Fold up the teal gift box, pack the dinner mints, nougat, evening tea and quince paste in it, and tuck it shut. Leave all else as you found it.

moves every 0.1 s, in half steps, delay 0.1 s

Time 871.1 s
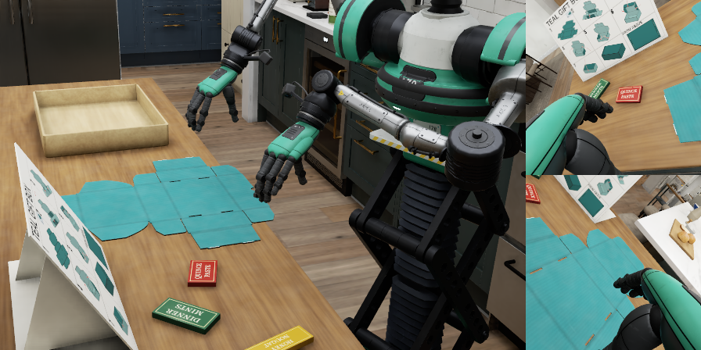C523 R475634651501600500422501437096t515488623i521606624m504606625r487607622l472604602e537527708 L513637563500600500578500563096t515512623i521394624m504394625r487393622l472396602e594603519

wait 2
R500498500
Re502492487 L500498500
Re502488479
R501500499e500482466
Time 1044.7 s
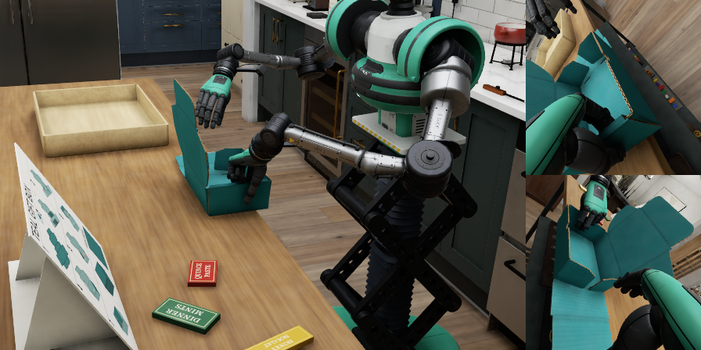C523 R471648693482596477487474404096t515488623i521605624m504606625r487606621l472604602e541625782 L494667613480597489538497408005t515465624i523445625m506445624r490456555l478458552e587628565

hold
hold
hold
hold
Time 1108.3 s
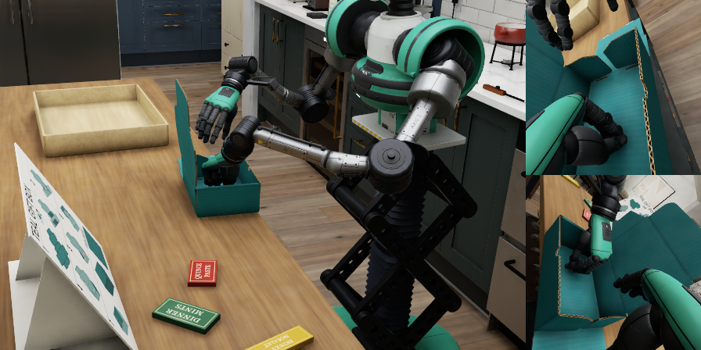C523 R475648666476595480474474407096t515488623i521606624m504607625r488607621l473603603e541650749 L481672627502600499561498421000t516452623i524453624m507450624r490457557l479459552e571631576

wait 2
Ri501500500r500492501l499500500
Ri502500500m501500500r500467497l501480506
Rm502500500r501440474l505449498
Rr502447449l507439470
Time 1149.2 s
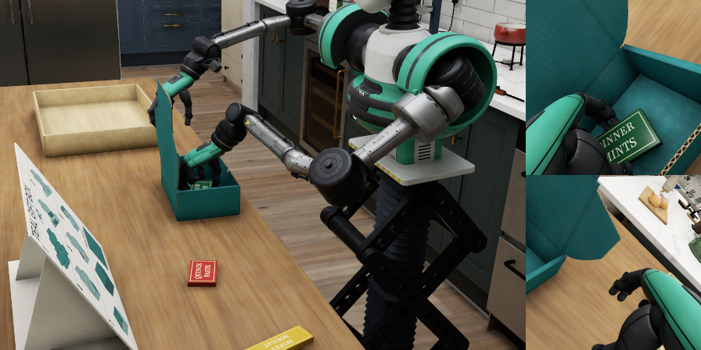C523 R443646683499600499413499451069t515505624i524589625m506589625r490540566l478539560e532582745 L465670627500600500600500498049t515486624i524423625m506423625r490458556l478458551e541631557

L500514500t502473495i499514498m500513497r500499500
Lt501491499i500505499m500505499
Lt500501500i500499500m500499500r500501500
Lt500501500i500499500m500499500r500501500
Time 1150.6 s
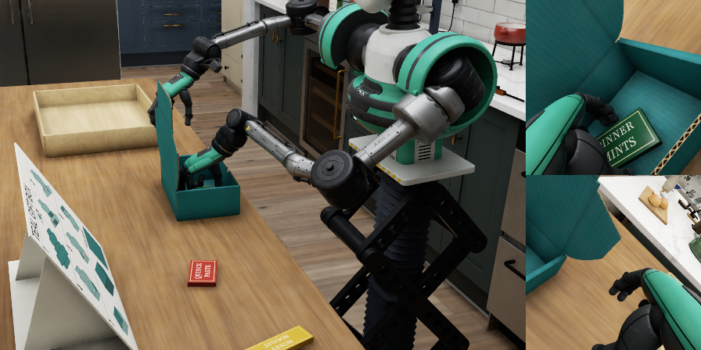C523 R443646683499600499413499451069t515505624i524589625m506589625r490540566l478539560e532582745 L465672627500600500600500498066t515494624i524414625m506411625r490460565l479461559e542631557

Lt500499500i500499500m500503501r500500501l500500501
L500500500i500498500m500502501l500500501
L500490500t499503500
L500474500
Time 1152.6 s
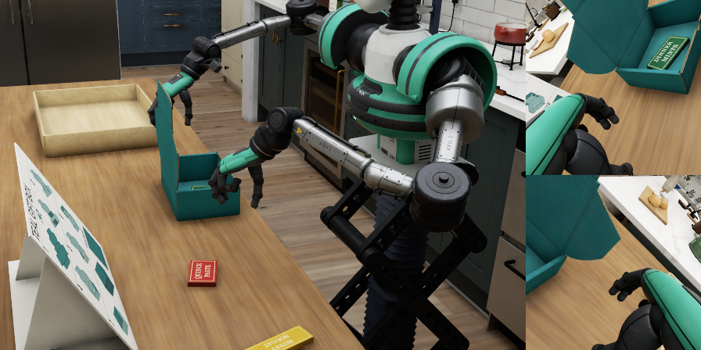C523 R443646683499600499413499451069t515505624i524589625m506589625r490540566l478539560e532582745 L492650564500600500592500460055t515488624i524418625m506418625r490459566l478461560e586614506

L525504377500522500500
L525504377499522499500
L527506379500522497500
L525506380501522499500
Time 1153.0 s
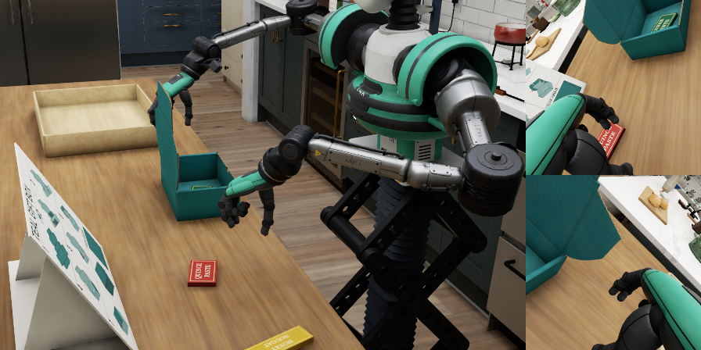C523 R443646683499600499413499451069t515505624i524589625m506589625r490540566l478539560e532582745 L498651538500600500584500446055t515488624i524418625m506418625r490459566l478461560e600604502

L525506380500524500500
L525506380499524499500
L527506379499522499500
L525504377500522500500
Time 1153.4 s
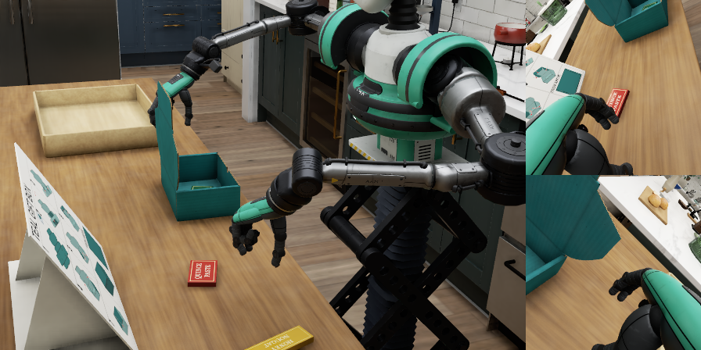C523 R443646683499600499413499451069t515505624i524589625m506589625r490540566l478539560e532582745 L504652512500600500574500432055t515488624i524418625m506418625r490459566l478461560e603601501

L525504380500522500500
L522504388499522499500e458512502
L518506412497518497500
L512504441499512499500
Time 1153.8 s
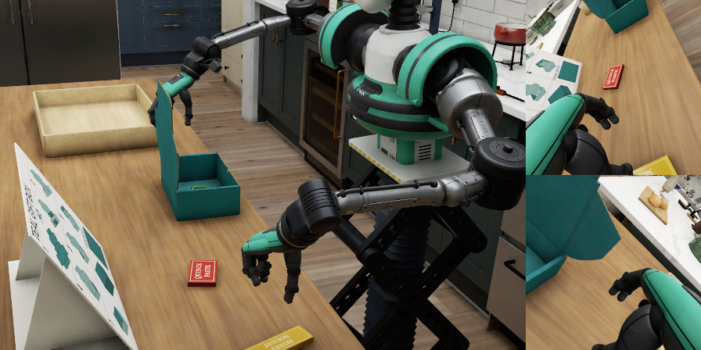C523 R443646683499600499413499451069t515505624i524589625m506589625r490540566l478539560e532582745 L509653487499600501562501422055t515488624i524418625m506418625r490459566l478461560e595604502

L507502473499506499500
hold
L500500500
hold
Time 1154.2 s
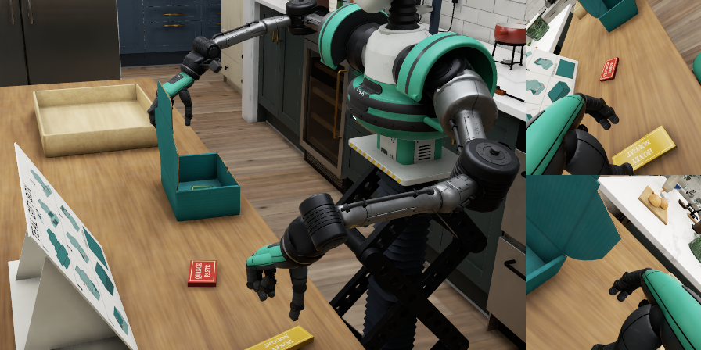C523 R443646683499600499413499451069t515505624i524589625m506589625r490540566l478539560e532582745 L511653481500600501559501419055t515488624i524418625m506418625r490459566l478461560e593604502

L500500500
L500502500
L500512500
L501524501
L501542501
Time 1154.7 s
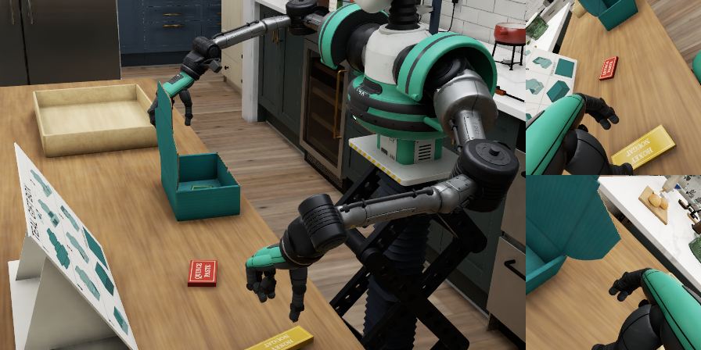C523 R443646683499600499413499451069t515505624i524589625m506589625r490540566l478539560e532582745 L511655481500600500559500419055t515488624i524418625m506418625r490459566l478461560e593605502

L500558500
L500562500
L500556500
L500544500
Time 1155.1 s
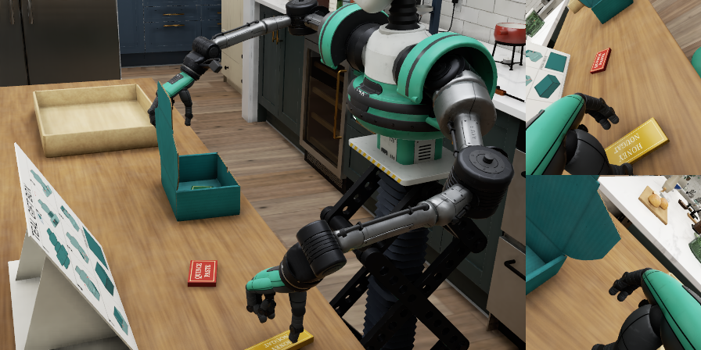C523 R443646683499600499413499451069t515505624i524589625m506589625r490540566l478539560e532582745 L511667481500600501559501419055t515488624i524418625m506418625r490459566l478461560e591610504

L500532500
L500518500
L500510500
hold
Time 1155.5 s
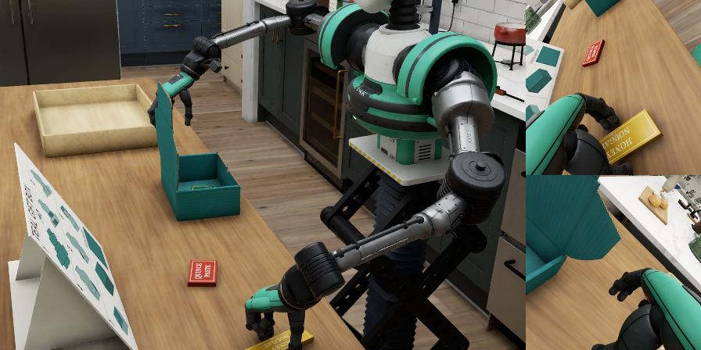C523 R443646683499600499413499451069t515505624i524589625m506589625r490540566l478539560e532582745 L510673481500600501559501419055t515488624i524418625m506418625r490459566l478461560e590612505

L501506499
hold
Lt500501500
Lm500499501
L500502500t499501500
L500498500t500497500i500503500m500502500
Lt500495500i500505500m500505500
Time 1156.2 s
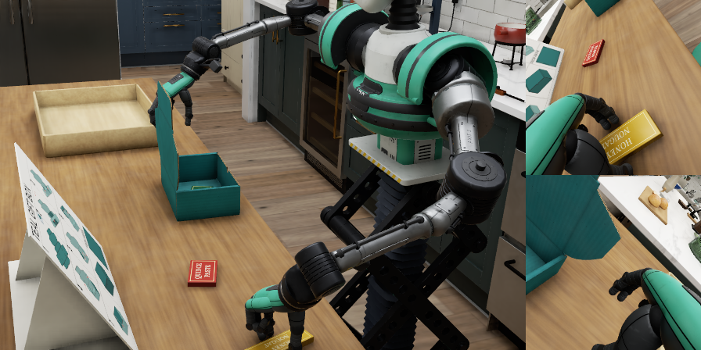C523 R443646683499600499413499451069t515505624i524589625m506589625r490540566l478539560e532582745 L510673481500600501559501419055t515488624i524418625m506418625r490459566l478461560e590611505

L501498499t500495500i500505500
Lt500496500i500505500m500505500
Lt500496500i500505500m500505500
Lt500496500i500505500m500505500
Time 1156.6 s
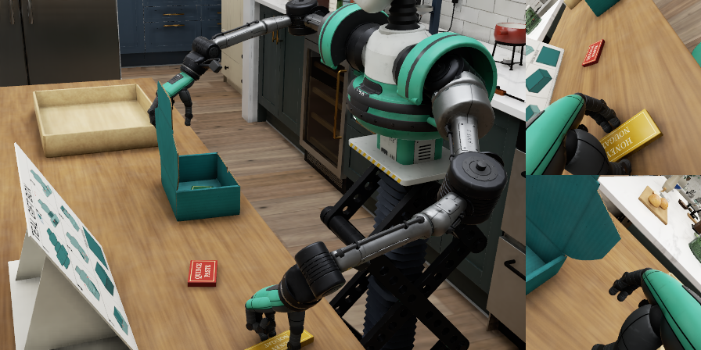C523 R443646683499600499413499451069t515505624i524589625m506589625r490540566l478539560e532582745 L511673481500600500559500419042t515482624i524425625m506425625r490459566l478461560e590611505

Lt500496500i500505500m500505500
Lt500496500i500505500m500505500
Lt500495499i500502499m500502499
Lt501482496i499507498m500507497r500500498l501500498
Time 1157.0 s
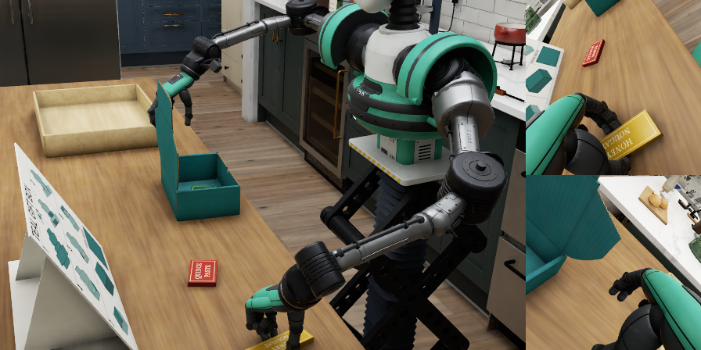C523 R443646683499600499413499451069t515505624i524589625m506589625r490540566l478539560e532582745 L511673481500600500559500419037t515481625i524429625m506429625r490459566l478461560e590611505

Lt502470491i498513497m499512495r500500497
Lt503467489i498516496m499515495l501500497
Lt503467489i498517495m499517494r500500497
Li499518495r500500497l501500497
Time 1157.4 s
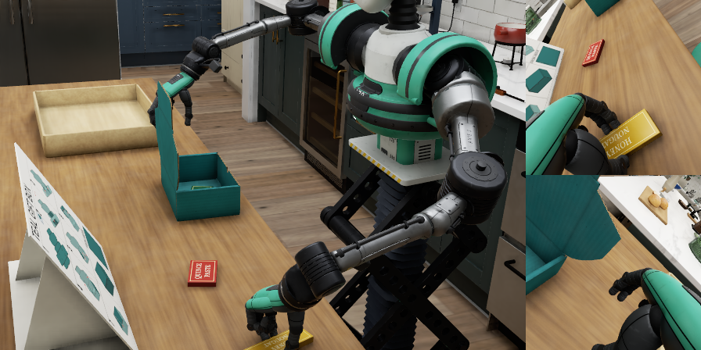C523 R443646683499600499413499451069t515505624i524589625m506589625r490540566l478539560e532582745 L511673481500600500559500419034t515478624i523429625m506429625r490459563l479461557e590611505

hold
Lr500500497l500500498
Li498517496l500500498
L500496500r499500497l500500498
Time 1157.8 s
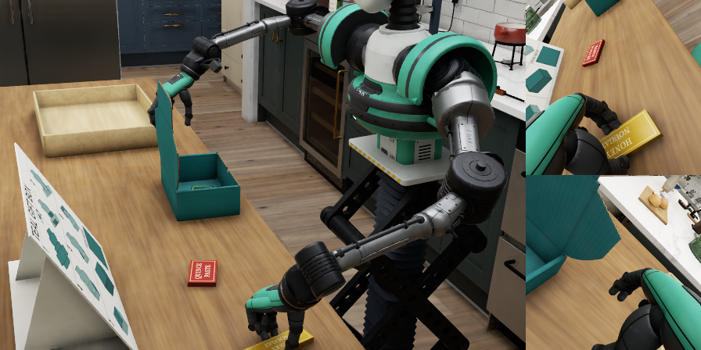C523 R443646683499600499413499451069t515505624i524589625m506589625r490540566l478539560e532582745 L511673481500600500559500419034t515478624i524430625m506429625r491460559l479461554e590611505

L500482500
L500464500
L500440500r500499499l500499499
L500424500
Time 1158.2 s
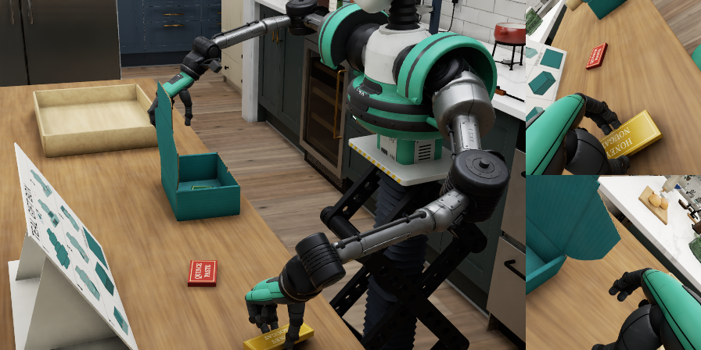C523 R443646683499600499413499451069t515505624i524589625m506589625r490540566l478539560e532582745 L511665481500600500559500419034t515478624i524430625m506429625r490460558l479460552e591609503

L501424501
L500438503r500499499l500499499
L500464500
hold
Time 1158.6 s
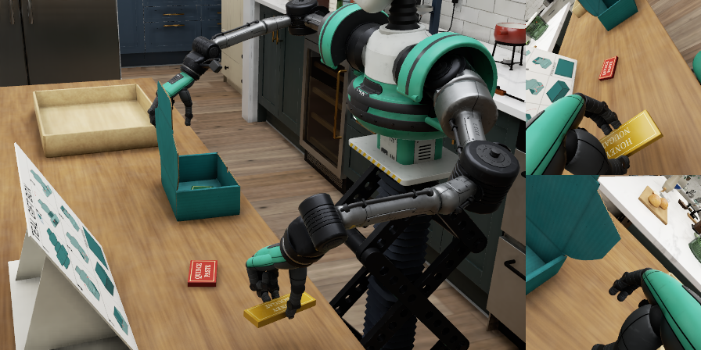C523 R443646683499600499413499451069t515505624i524589625m506589625r490540566l478539560e532582745 L511653481500600500559500419034t515478624i524430625m506429625r490458556l478459551e593605502

Lt504467489m500516495r500498499l500499500
hold
L499498504
L496498518500498500500e511490497
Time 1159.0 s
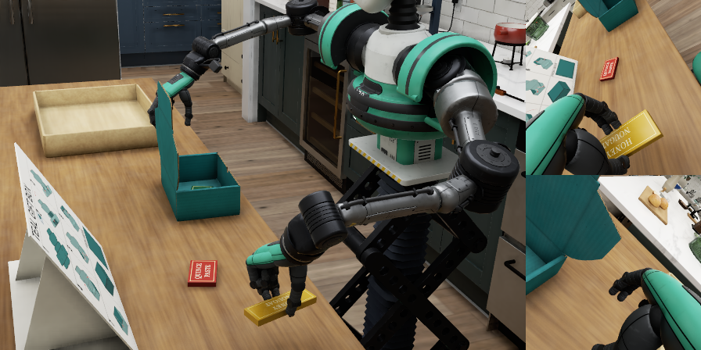C523 R443646683499600499413499451069t515505624i524589625m506589625r490540566l478539560e532582745 L511653481500600500559500419034t515478624i524430625m507429625r490457556l478458551e593605502

L493496535500494500500
L488494559500488500500
L484492580500484500500
L482490593500484500500
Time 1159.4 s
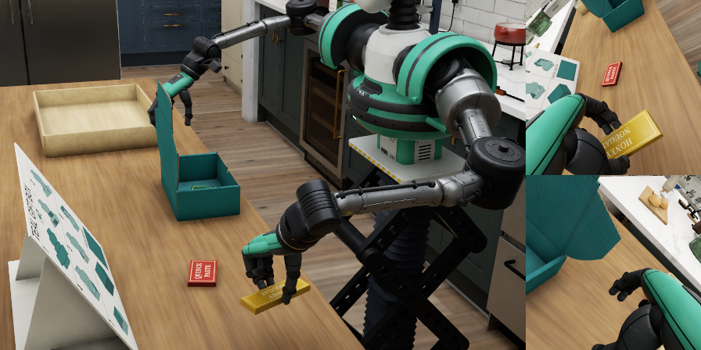C523 R443646683499600499413499451069t515505624i524589625m506589625r490540566l478539560e532582745 L508652491500600500564500423034t515478624i524430625m507429625r490457556l478458551e597603502

L481490595501482501500
L481492595501482501500
L481492595501482501500
L481492595501482501500
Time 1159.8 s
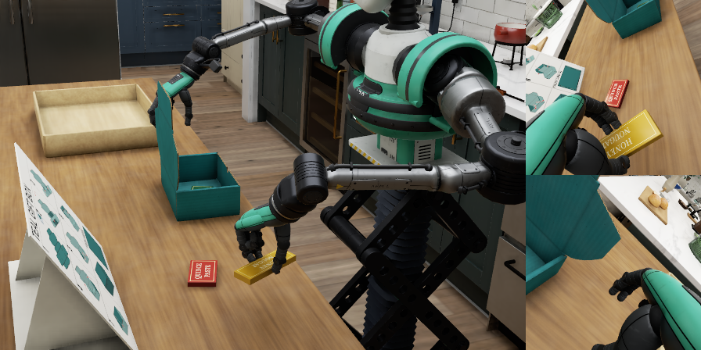C523 R443646683499600499413499451069t515505624i524589625m506589625r490540566l478539560e532582745 L503650514500600500575500434034t515478624i524430625m507429625r490457556l478458551e603600501

L481492595501482501500
L479492596500484500500
L481490595500484500500
L481490595501482501500
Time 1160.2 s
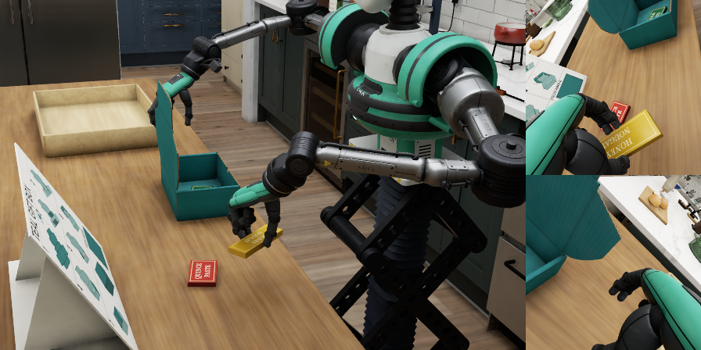C523 R443646683499600499413499451069t515505624i524589625m506589625r490540566l478539560e532582745 L499648534500600500583499444034t515478624i524430625m507429625r490457556l478458551e600603502

L481492595501482501500
L481492595500482500500e453528509
L479490593500482500500t505466489
L479490593501482501500
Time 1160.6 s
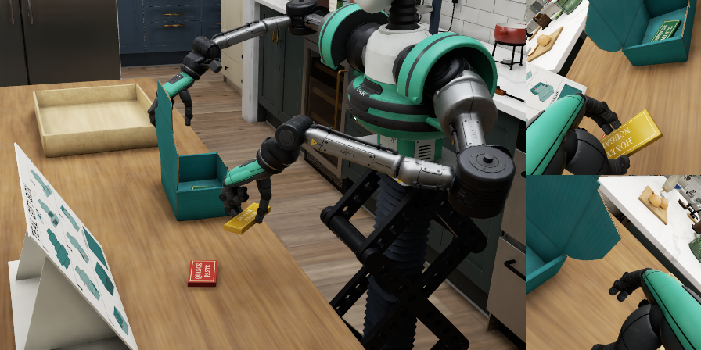C523 R443646683499600499413499451069t515505624i524589625m506589625r490540566l478539560e532582745 L495647555500600500590500456034t515479624i524430625m507430625r490457556l478458551e590610504

L481492595501482501500
L481490595500482500500
L481490595500482500500
L481492595500482500500
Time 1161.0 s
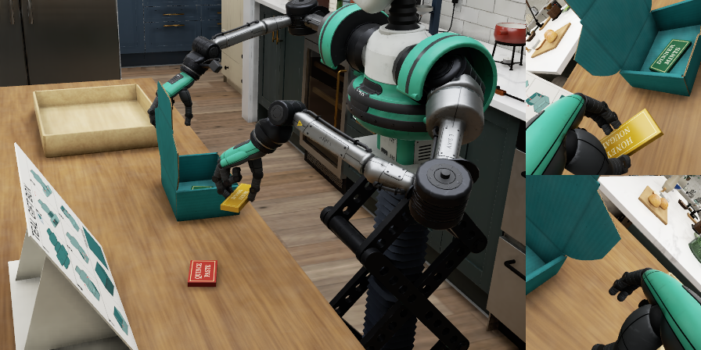C523 R443646683499600499413499451069t515505624i524589625m506589625r490540566l478539560e532582745 L490645575500600500595500468034t517478624i524429625m507430625r490457556l478458551e574618511

L481492595500482500500
L481492595500482500500
L481492595500484500500
L481492595499484501500e424508571
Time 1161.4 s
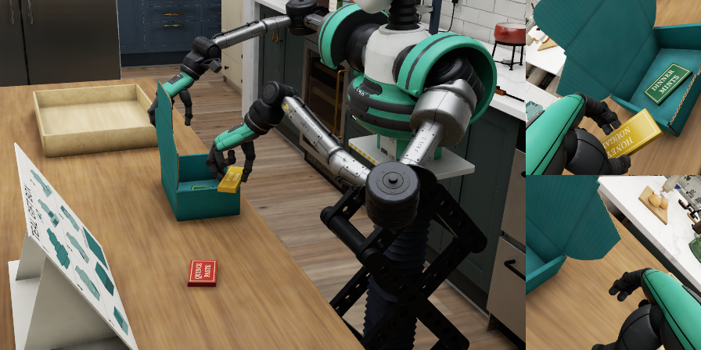C523 R443646683499600499413499451069t515505624i524589625m506589625r490540566l478539560e532582745 L486644596501600500598499481034t517478624i524429625m507430625r490457556l478458551e557624525

L481490595499482501500e429500576
L481490595501482501500
L482492588501484501500
L488494568500488500500
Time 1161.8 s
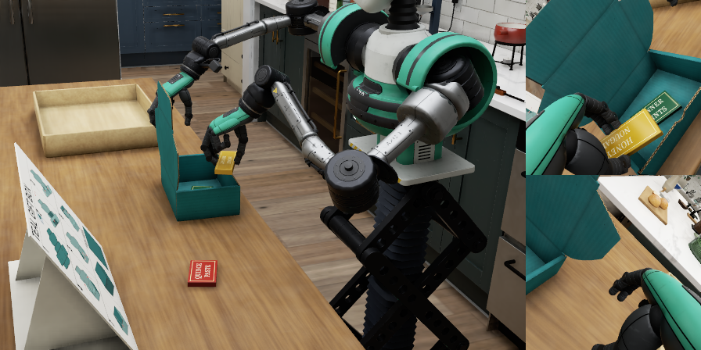C523 R443646683499600499413499451069t515505624i524589625m506589625r490540566l478539560e532582745 L481642616500600500600500494034t517478624i524429625m507430625r490457556l478458551e543624542

L491494545500492500500
L497498523
hold
L500498500
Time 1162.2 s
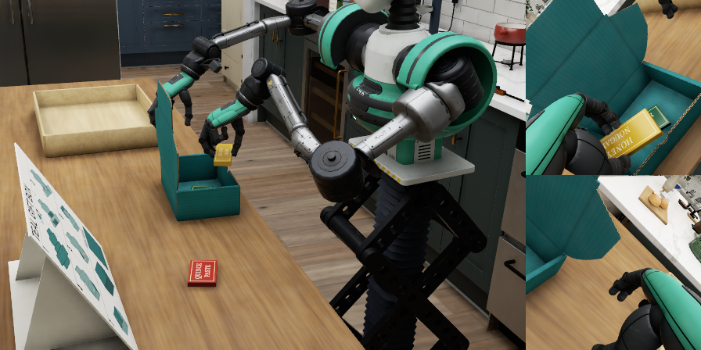C523 R443646683499600499413499451069t515505624i524589625m506589625r490540566l478539560e532582745 L480641622500600500600500498034t517478624i524429625m507430625r490457556l478458551e539623548

Lt502467489i497517495
L499500501
L487504507
L474512514
L457522522
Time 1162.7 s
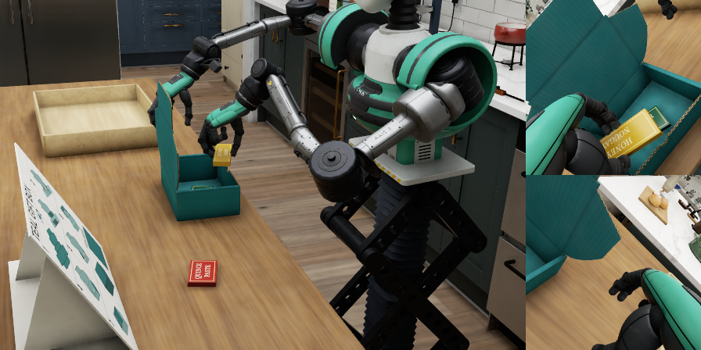C523 R443646683499600499413499451069t515505624i524589625m506589625r490540566l478539560e532582745 L478642623500600500600500497034t516478624i523429625m507430625r490457556l478458551e538623550

L447534526
L450550518
L462566507
L476576501e510516504
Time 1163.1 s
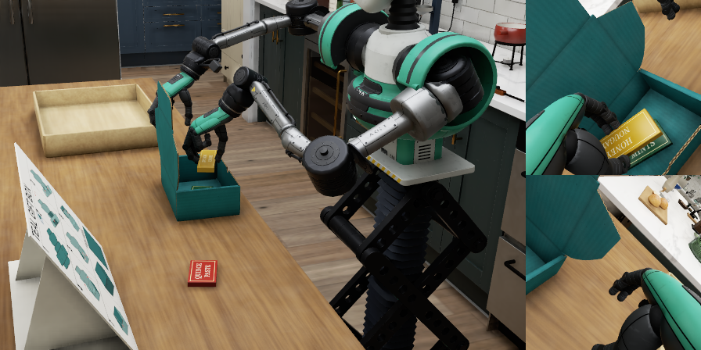C523 R443646683499600499413499451069t515505624i524589625m506589625r490540566l478539560e532582745 L469649627501600500600499497034t516478624i523429625m507430625r490457556l478458551e537623555

L490576498e513518499
L497564497
L501550499
L500532500
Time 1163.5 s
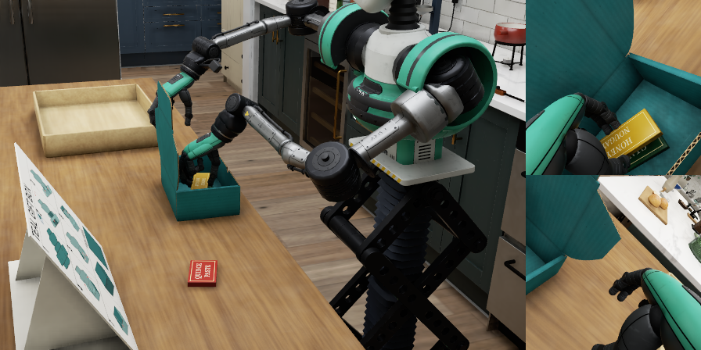C523 R443646683499600499413499451069t515505624i524589625m506589625r490540566l478539560e532582745 L465666627500600500600500497034t516478624i523429625m507430625r490457556l478458551e540628556

L500518500t501475493i499513497m499512496
Lt500491498i500504499m500504499
Lt500501500i500499500m500499500
Lt500501500i500499500m500499500
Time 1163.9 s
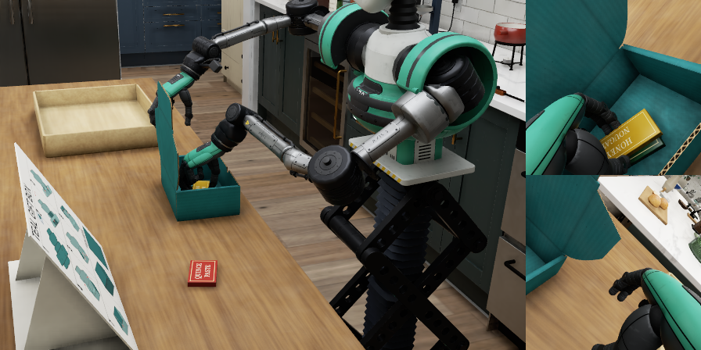C523 R443646683499600499413499451069t515505624i524589625m506589625r490540566l478539560e532582745 L465669627500600500600500497036t516479624i523429625m507429625r490457556l478458551e540629556

Lt500501500i500498500m500498500
Lt500502500i500498500m500498500
Lt500505500i500495500m500494500r500501501l500501501
Lm500492501r500501502l500500503
Lt499502500m500492501r500502506l500501504
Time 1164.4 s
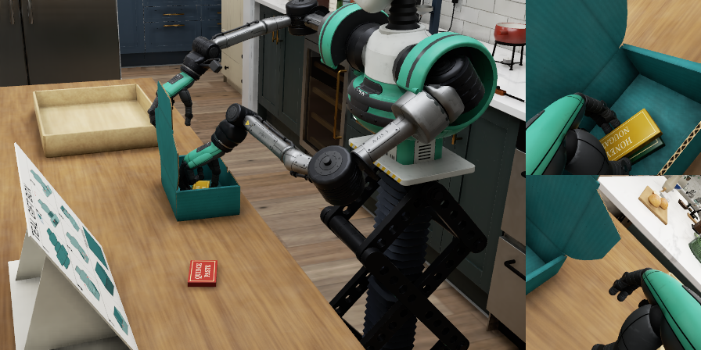C523 R443646683499600499413499451069t515505624i524589625m506589625r490540566l478539560e532582745 L465669627500600500600500497044t516484624i523424626m507426625r490457556l478459552e540629556

Lm500493501r500501504l501503504
L500500500m499500500r500503504l501502505
Lt500499500m500503500r500502504
hold
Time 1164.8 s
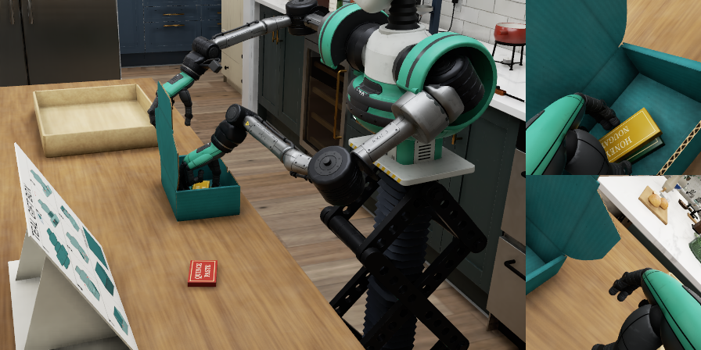C523 R443646683499600499413499451069t515505624i524589625m506589625r490540566l478539560e532582745 L465669627500600500600500497049t515485624i523422626m506420626r490460562l478461557e540629556

Ll500500502
Lr500499501
R499500501500502500500t500498500i500502500m500502500 L500498500r500499501
R490498504500508500500t500496500i500504500m500505500 L500488500r500499501
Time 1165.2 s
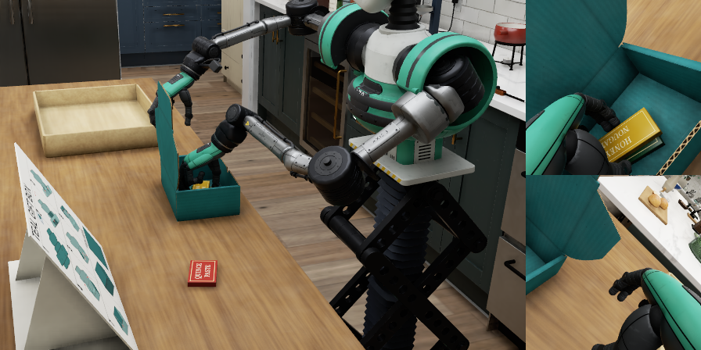C523 R443646683499600499413499451070t515504624i524590625m506589625r490540566l478539560e532582745 L465669627500600500600500497047t515484624i523422626m507422626r490460565l478461560e540629556

R480498508500516500500t500496500m500504500 L500476500
R463496514500528500500 L506452500
R449496519501538499500 L511432500
R443494522501544499500 L530424493
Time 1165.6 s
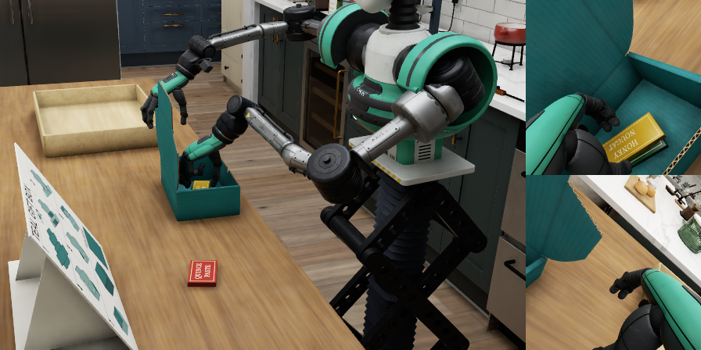C523 R436645686500600499405499469077t515501624i524593625m506593625r490540566l478539560e528590743 L467660627500600500600500498047t515484624i523422626m507422626r490460566l478461560e539627555

R442494523503544500500 L551428486t500503500i500497500m500497500e497486472
R442494523503544500500 L564444468t500508500i500492500m500492500e509492455
R447496521501542501500 L564462445t500513500i500487500m500487500
R459496515501534501500 L555480421
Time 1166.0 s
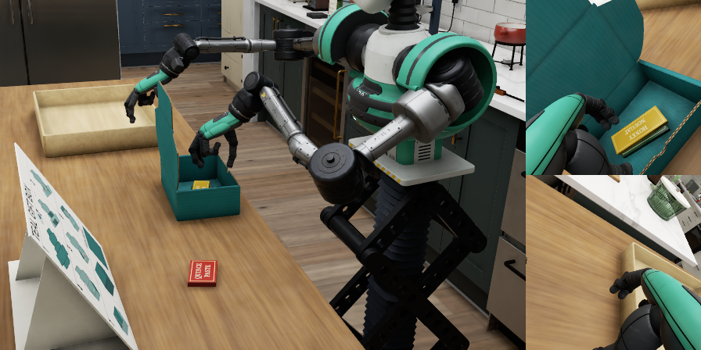C523 R425644690500600499400500497077t515500624i524593625m506593625r490540566l478539560e522601738 L477648622499600500600501498058t515490624i523416626m507416626r490460566l478461560e540625550

R472496511503522500500 L543492404
R486496506503512500500 L538496396
R496498501501504501500 L535498393499498499500e567490414
L535498393e574482416
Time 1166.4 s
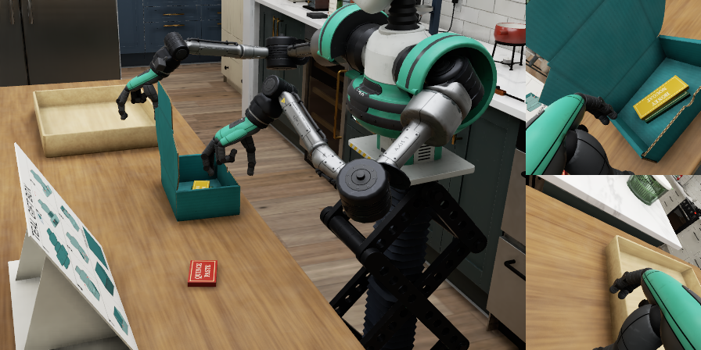C523 R419644692500600500401500512077t515500624i524593625m506593625r490540566l478539560e517607732 L487646599499600500600501498074t515498624i523409626m507409626r490460566l478461560e554626528

L534496394
L534498394
R500500500 L534498394
L534496394
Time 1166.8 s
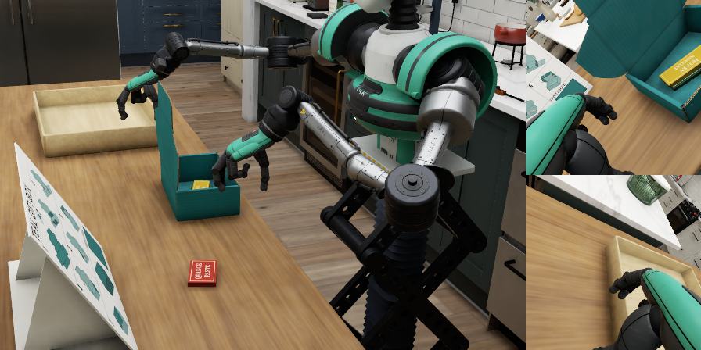C523 R419644692500600500401500512077t515500624i524593625m506593625r490540566l478539560e517607732 L494646579499600500600501498074t515498624i523409626m507409626r490460566l478461560e568622516

L534496394
L534496394
L534496394
L532496396
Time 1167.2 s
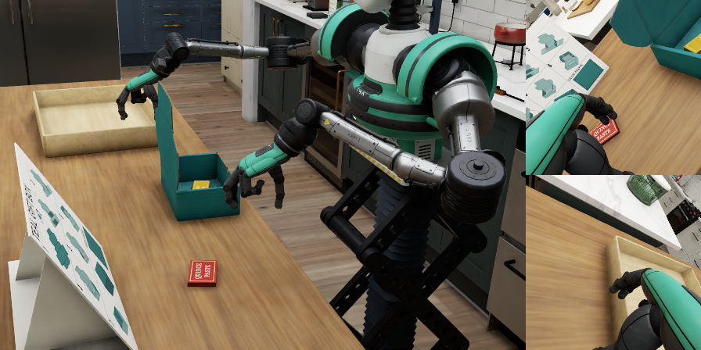C523 R419644692500600500401500512077t515500624i524593625m506593625r490540566l478539560e517607732 L502645553500600500600500498074t515498624i523409626m507409626r490460566l478461560e596607503

L532496396
L532496396
L529496401
L525496422
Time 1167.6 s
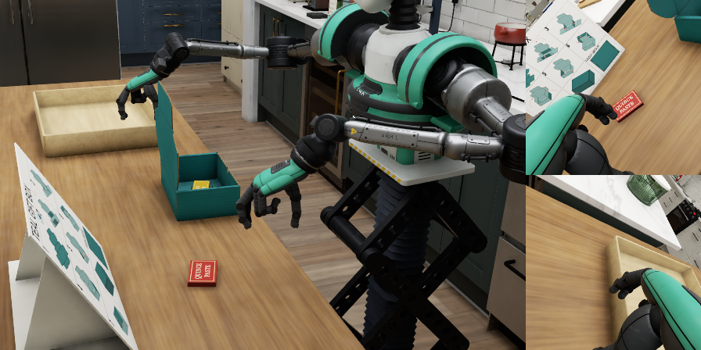C523 R419644692500600500401500512077t515500624i524593625m506593625r490540566l478539560e517607732 L509644531500600500600500498074t515498624i523409626m507409626r490460566l478461560e613587501

L516498448
L507500473
L503500492
hold
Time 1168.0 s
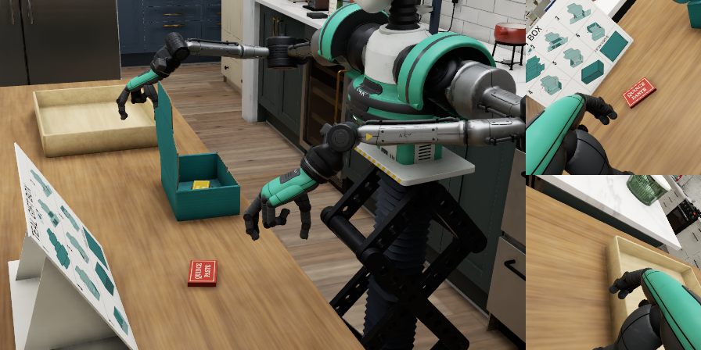C523 R419644692500600500401500512077t515500624i524593625m506593625r490540566l478539560e517607732 L511644524500600500600500498074t515498624i523409626m507409626r490460566l478461560e617582502

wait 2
B500498500
B500494500
B499490500
B499485500
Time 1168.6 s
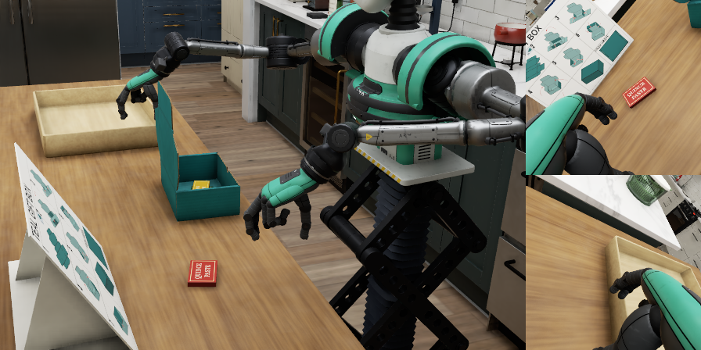C523 R419644693500600500401500512077t515500624i524593625m506593625r490540566l478539560e516607735 L511644525500600501600500499074t515498624i523409626m507409626r490460566l478461560e616582505

B498481500
B498477500
B498473499
B498468499
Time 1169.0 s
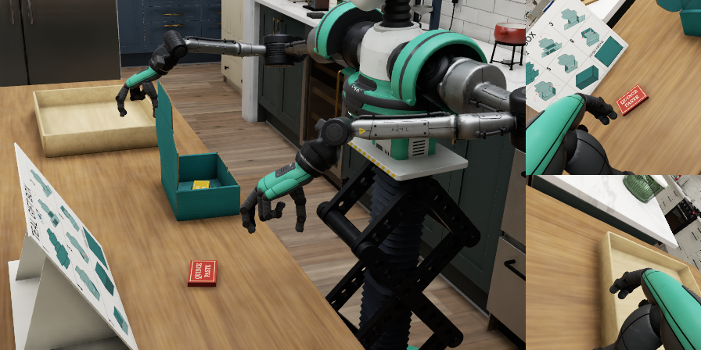C523 R417644702500600500401500512077t515500624i524593625m506593625r490540566l478539560e514607744 L509644534500600500600500499074t515498624i523409626m507409626r490460566l478461560e614582514

B497465500
B497461500
B497458499
B497455499
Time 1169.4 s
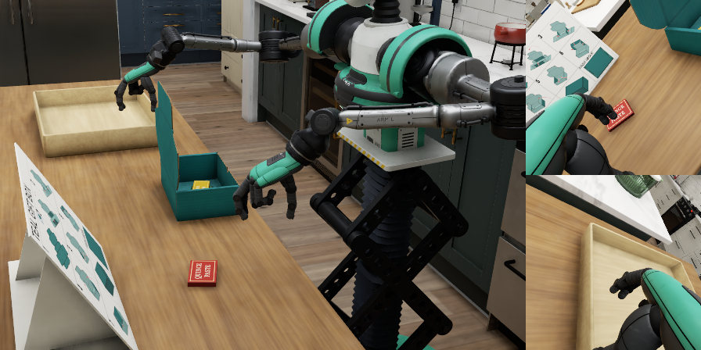C523 R413644718500600500401500512077t515500624i524593625m506593625r490540566l478539560e510607760 L504644549500600500600500498074t515498624i523409626m507409626r490460566l478461560e609582530

B496452500
B496449500
B496447499
B496445499
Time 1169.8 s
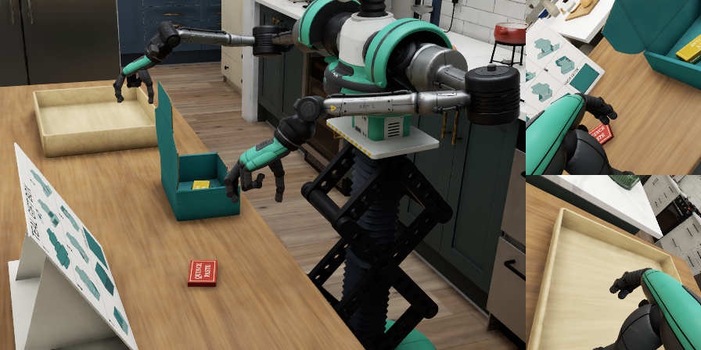C523 R407644739500600500401500512077t515500624i524593625m506593625r490540566l478539560e505607782 L499644570500600500600500498074t515498624i523409626m507409626r490460566l478461560e604582551

B496444500
B496442500
B495441499
B495440499
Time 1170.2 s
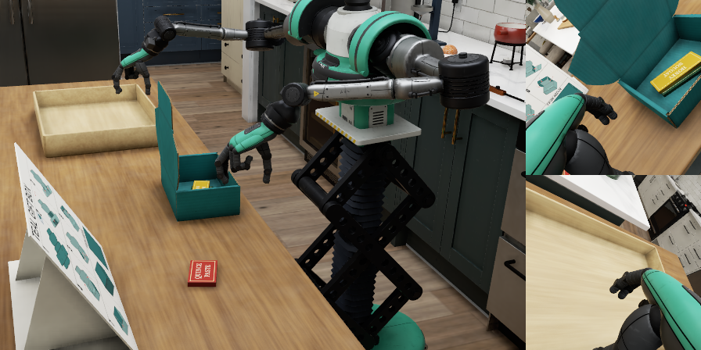C523 R401644763500600500401500512077t515500624i524593625m506593625r490540566l478539560e499607806 L492644594500600500600500498074t515498624i523409626m507409626r490460566l478461560e597582575

B495440499
B495439499
B495439499
B496440500
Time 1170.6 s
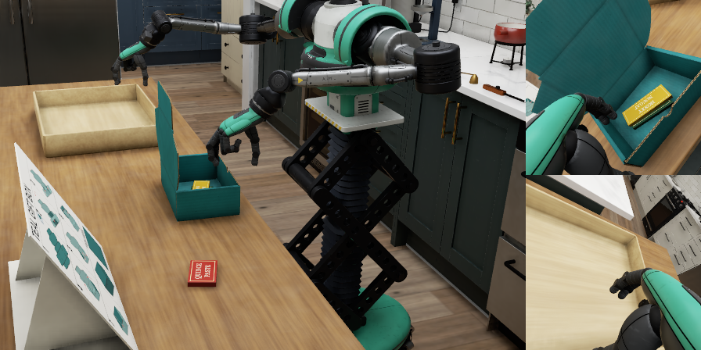C523 R395644789500600500401500513077t515500624i524593625m506593625r490540566l478539560e492607832 L486644620500600500600500498074t515498624i523409626m507409626r490460566l478461560e590582601

B496441500
B496442499
B495444499
B496445499
